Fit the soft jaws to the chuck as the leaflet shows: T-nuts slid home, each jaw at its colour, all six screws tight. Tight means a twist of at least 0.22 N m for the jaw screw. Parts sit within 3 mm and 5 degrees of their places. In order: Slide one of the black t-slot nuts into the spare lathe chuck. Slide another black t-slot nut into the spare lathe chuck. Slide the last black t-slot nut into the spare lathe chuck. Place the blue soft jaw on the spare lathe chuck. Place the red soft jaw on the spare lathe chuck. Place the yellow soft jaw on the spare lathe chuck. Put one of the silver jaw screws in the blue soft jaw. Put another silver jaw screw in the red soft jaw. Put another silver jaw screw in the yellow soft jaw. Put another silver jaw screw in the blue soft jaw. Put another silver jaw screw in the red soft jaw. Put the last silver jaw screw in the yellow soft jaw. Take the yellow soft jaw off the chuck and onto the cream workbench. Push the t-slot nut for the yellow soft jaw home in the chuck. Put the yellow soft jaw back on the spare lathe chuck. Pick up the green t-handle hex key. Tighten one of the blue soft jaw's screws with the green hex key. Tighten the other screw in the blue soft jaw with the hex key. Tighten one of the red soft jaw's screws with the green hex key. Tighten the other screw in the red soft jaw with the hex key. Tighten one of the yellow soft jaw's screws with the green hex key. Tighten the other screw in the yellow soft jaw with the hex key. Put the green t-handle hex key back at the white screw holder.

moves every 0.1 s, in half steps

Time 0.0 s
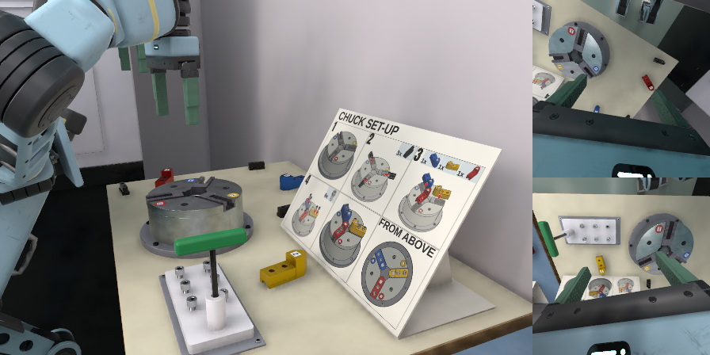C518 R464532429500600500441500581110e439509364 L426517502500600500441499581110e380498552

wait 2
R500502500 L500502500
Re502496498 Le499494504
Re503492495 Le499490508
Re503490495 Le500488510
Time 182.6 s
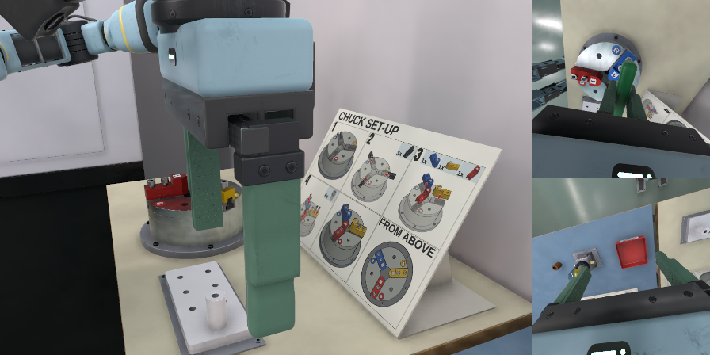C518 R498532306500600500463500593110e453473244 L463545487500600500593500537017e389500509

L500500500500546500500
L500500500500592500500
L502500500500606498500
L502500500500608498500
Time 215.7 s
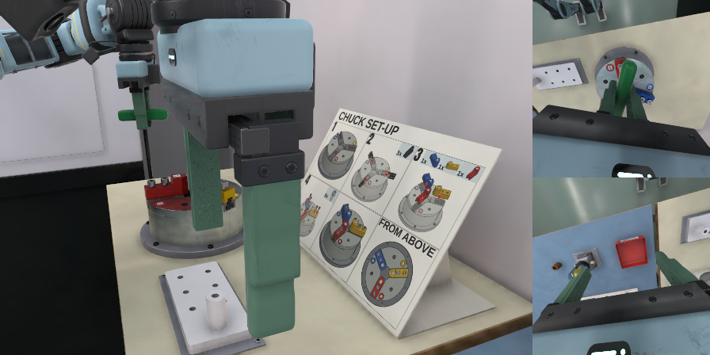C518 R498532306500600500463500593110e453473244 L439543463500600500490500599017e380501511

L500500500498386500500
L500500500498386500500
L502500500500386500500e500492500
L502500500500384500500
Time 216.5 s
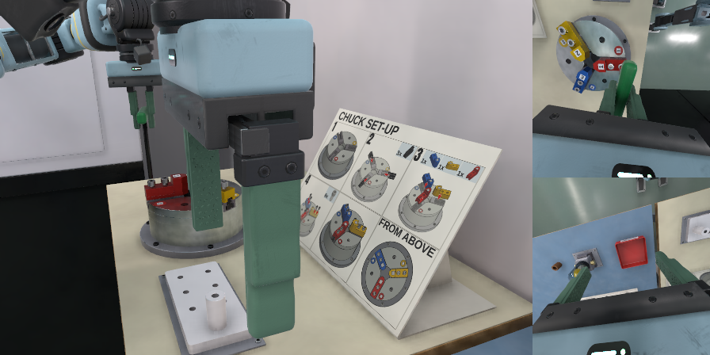C518 R498532306500600500463500593110e453473244 L439543463500600500404500471017e379498510

L500500500500384500500
L500502500498384500500
L502498502498384500500e498492500
L500498502498384500500
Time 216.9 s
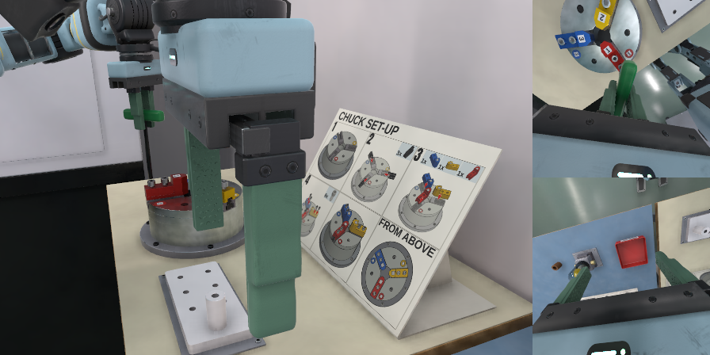C518 R498532306500600500463500593110e453473244 L440543463500600500462500407017e379497510

L500498500500384500500
L500498498500386500500
L500500500498386502500e500492498
L500500500498384502500
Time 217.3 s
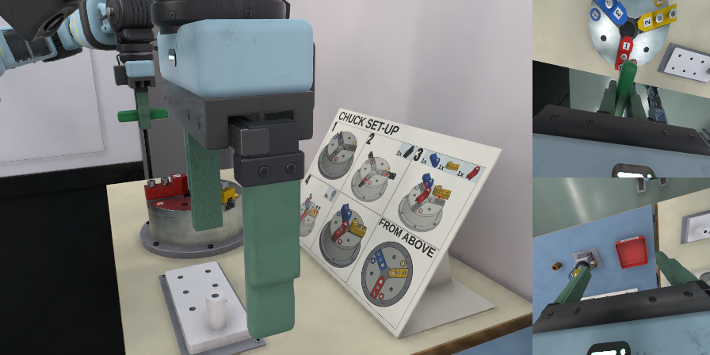C518 R498532306500600500463500593110e453473244 L440543463500600500548500412017e379497510

L500500500500384500500
L498502500500384500500
L498500500500384500500e496492501
L500502500498384500500
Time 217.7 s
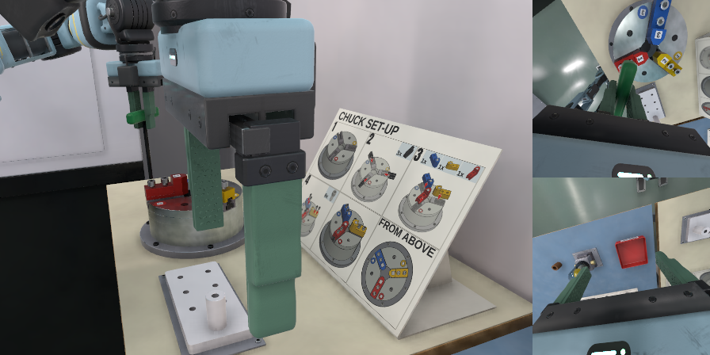C518 R498532306500600500463500593110e453473244 L439543463500600500598500482017e378495510

L500504500498394500500
L500504500500434500500
L500506500
L500508500500496500500
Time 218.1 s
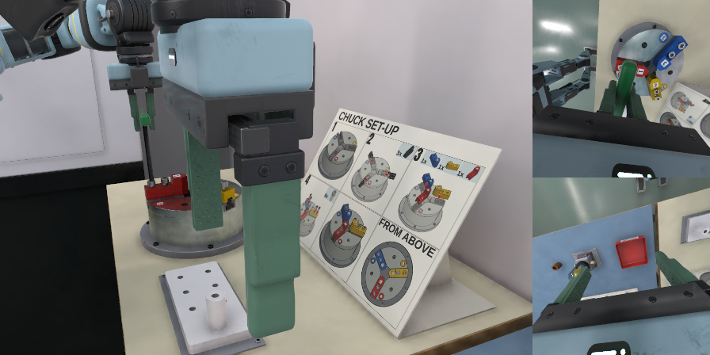C518 R498532306500600500463500593110e453473244 L439544463500600500595499532017e378496510

L500508500
L500506502500500500500
hold
hold
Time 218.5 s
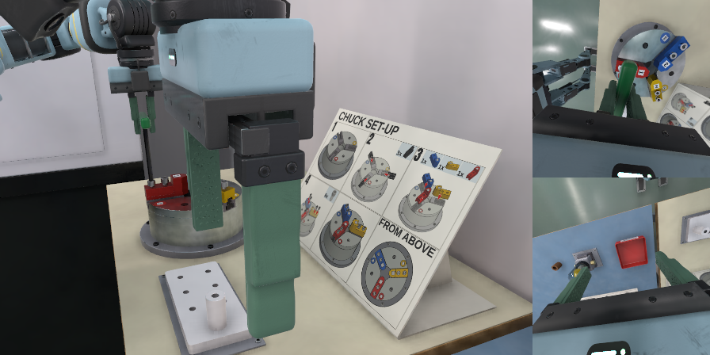C518 R498532306500600500463500593110e453473244 L439545463500600500594500533017e378496510

hold
L500498500502548500500
L502498500502598500500e502498500
L502500500502614500500
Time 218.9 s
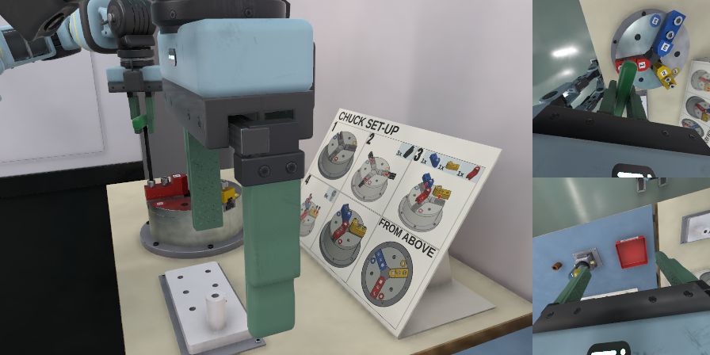C518 R498532306500600500463500593110e453473244 L440545463500600500599500486017e379496510

L502500500502614500500
L500500500500616498500e498504500
L500500500500616498500
L500500500502614498500
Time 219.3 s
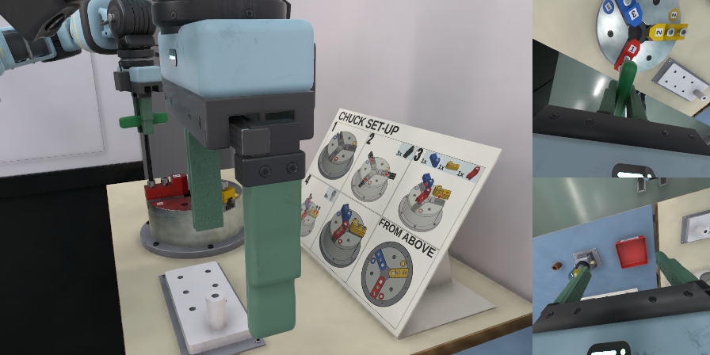C518 R498532306500600500463500593110e453473244 L440545463500600500552500414017e379497510

L502500500502614500500e502500500
L502500500502616500500
L500500500502616500500
L500500500502616500500
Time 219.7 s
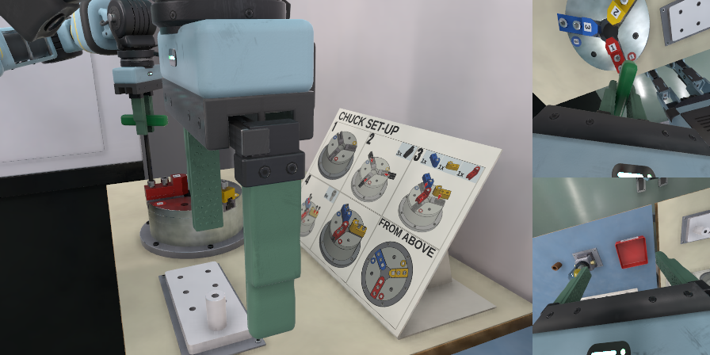C518 R498532306500600500463500593110e453473244 L440545463500600500467500406017e379498510

L500500500502616500500e498500502
L500500500502616500500
L500500500502614500500
L500500500502614500500
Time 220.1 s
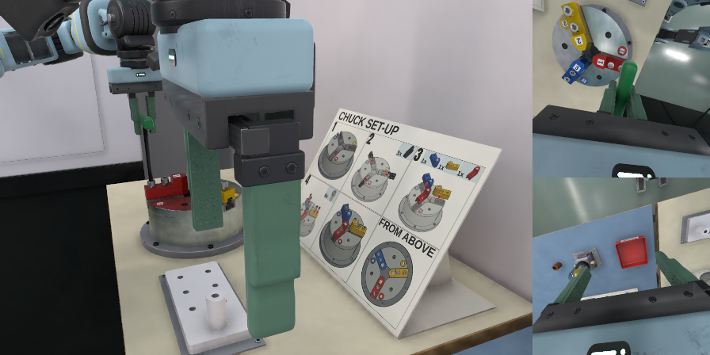C518 R498532306500600500463500593110e453473244 L440545463500600500406500466017e379499511

L498500500500616500500e498500500
L498500502500616500500
L498500500502616500500
L500500500502616500500
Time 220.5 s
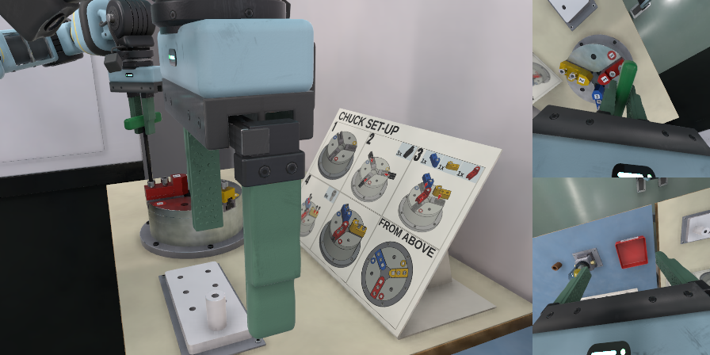C518 R498532306500600500463500593110e453473243 L439546463500600500414500552017e379500511

L500500502502616500500e500500500
L500500502502616500500
L500500502502614500500
L500500502502614500500e500500500
